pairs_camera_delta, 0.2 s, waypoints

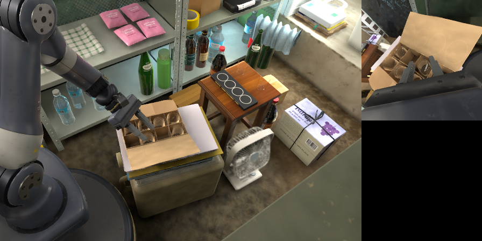R -113 37 924, 67 67 33, -43 71 -56, 40. Base. Camera 1298, 5 -60 -80

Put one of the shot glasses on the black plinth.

position x=+1 y=+3 z=+3 | base forward=+0 left=+0 turn_left=+0.0
